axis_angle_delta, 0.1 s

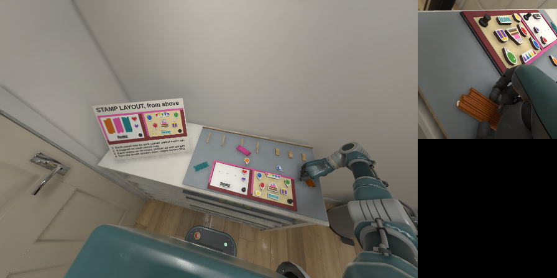R 484 -402 7, 1 1 -100, -46 89 0, 18, tips 17 24 106, 17 70 107, 6 44 72, -10 40 64, -21 39 58. Base. Head 14 54. Camera 124 13 697, 57 15 -81, 24 -97 0

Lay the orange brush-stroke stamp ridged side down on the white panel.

position: 0.0 0.0 -0.1; rotation: -0.86 -0.51 -0.06 0.2; gripper: 1.4; thumb: 0.0 0.3 -0.1; index: 0.0 -0.3 -0.1; middle: 0.0 0.0 -0.3; ring: 0.0 0.0 -0.3; little: 0.0 0.0 -0.3
base: 0.0 0.0 0.0
